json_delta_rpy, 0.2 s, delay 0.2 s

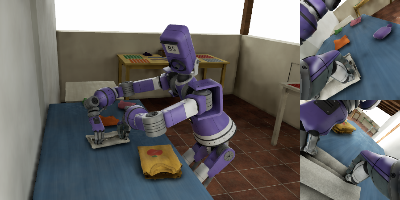R 562 -45 833, 3 1 -100, -22 97 0, 3, tips 15 38 124, 21 56 125, 4 56 125, -12 57 122. L 407 -70 833, -1 0 -100, -22 97 0, 3, tips 15 -37 125, 21 -56 125, 4 -56 125, -13 -57 122. Base. Camera 689 1336 1560, -27 -91 -32, -96 27 5

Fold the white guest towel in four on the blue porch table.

{"right": {"position": {"x": 0.0, "y": 0.0, "z": -1.4}, "grip": 0.04}, "left": {"position": {"x": 0.0, "y": 0.1, "z": -1.1}, "grip": 0.04, "index": {"index_x": 1.0, "index_y": -0.1, "index_z": 0.7}}}
